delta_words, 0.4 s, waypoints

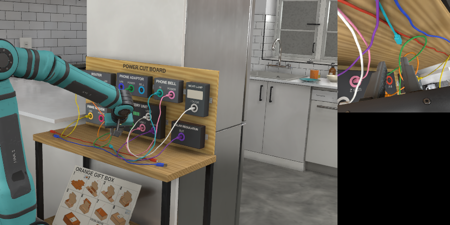R -207 463 1793, -18 71 69, -97 0 -26, 24. Camera 545, 1 20 98, 100 -4 0

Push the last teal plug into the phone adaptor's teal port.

R left 7 down 18 near 2 ccw 6 tipleft 1
